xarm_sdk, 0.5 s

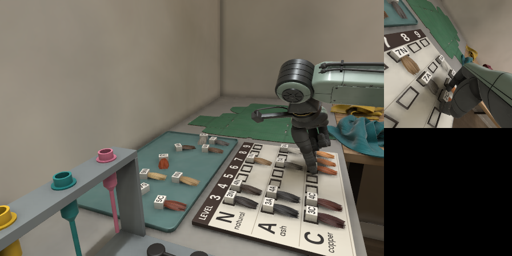R 285 197 835, -10 -28 -95, 95 -31 0, 19, tips 20 29 149, 20 82 150, 9 53 82, -14 50 73. Base. Camera -369 423 1149, 94 12 -32, 12 -99 -3
arm.set_servo_cartesian([285.5, 196.5, 835.3, -179.7, 17.5, 71.9])
arm.set_gripper_position(141)
arm.move_thumb(19.5, 29.0, 148.8)
arm.move_index(20.1, 81.8, 150.4)
arm.move_middle(8.5, 52.5, 82.3)
arm.move_ring(-13.6, 49.8, 73.3)
base.move(0.0, 0.0, 0.0)

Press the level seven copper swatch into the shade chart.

arm.set_servo_cartesian([265.4, 199.6, 855.2, -175.5, 17.8, 73.2])
arm.set_gripper_position(143)
arm.move_thumb(19.6, 29.3, 148.8)
arm.move_index(19.8, 83.1, 150.5)
arm.move_middle(7.8, 52.8, 88.2)
arm.move_ring(-13.6, 48.7, 78.9)
